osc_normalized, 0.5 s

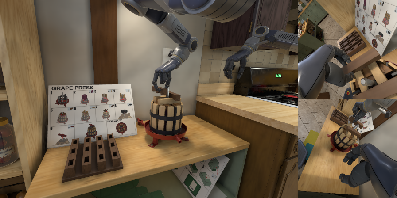R 388 -269 342, 0 0 -100, 26 97 0, 32, tips 15 23 124, 24 70 125, 6 70 125, -10 40 66, -21 39 60. L 458 108 276, -1 0 -100, 0 -100 0, 21, tips 15 -30 124, 24 -65 125, 6 -65 125, -10 -43 55, -22 -42 51. Base. Camera -131 421 383, 90 -38 -23, -38 -92 4

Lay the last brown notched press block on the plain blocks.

[-0.001, -0.002, 0.000, 0.000, 0.000, 0.000, 0.34, 0.000, 0.000, 0.000, 0.000, 0.000, 0.000, 0.000, 0.000, 0.000, 0.000, 0.000, 0.000, 0.000, 0.000, 0.000, -0.001, -0.101, -0.074, 0.000, 0.000, 0.005, 0.88, 0.000, 0.000, 0.000, 0.000, 0.000, 0.000, 0.000, 0.000, 0.000, 0.000, 0.000, 0.000, 0.000, 0.000, 0.000, 0.000, 0.000, 0.000]
